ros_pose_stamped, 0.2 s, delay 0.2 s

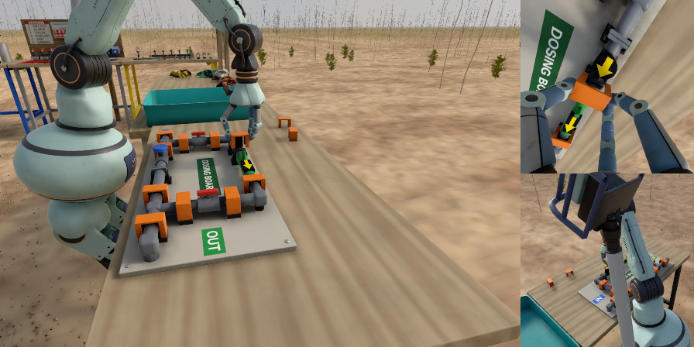R 417 -199 916, 0 0 -100, 100 1 0, 29, tips 0 -56 146, 5 4 146, -5 4 147. Base. Camera 265 -1022 1197, 20 88 -43, 98 -22 -1
pose: {position: {x: 0.4168, y: -0.1986, z: 0.9165}, orientation: {x: 0.704, y: 0.710, z: 0.003, w: 0.001}}
gripper: {position: 0.0294}
thumb: {thumb_x: 0.0000, thumb_y: -0.0562, thumb_z: 0.1458}
index: {index_x: 0.0045, index_y: 0.0038, index_z: 0.1464}
middle: {middle_x: -0.0046, middle_y: 0.0038, middle_z: 0.1465}
base: {forward: 0.0000, left: 0.0000, turn_left: 0.000}

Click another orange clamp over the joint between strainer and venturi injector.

pose: {position: {x: 0.4160, y: -0.1982, z: 0.9135}, orientation: {x: 0.705, y: 0.709, z: 0.001, w: 0.007}}
gripper: {position: 0.0472}
thumb: {thumb_x: 0.0000, thumb_y: -0.0106, thumb_z: 0.1332}
index: {index_x: -0.0358, index_y: -0.0206, index_z: 0.0970}
middle: {middle_x: 0.0363, middle_y: -0.0207, middle_z: 0.0971}
base: {forward: -0.0001, left: 0.0000, turn_left: 0.000}
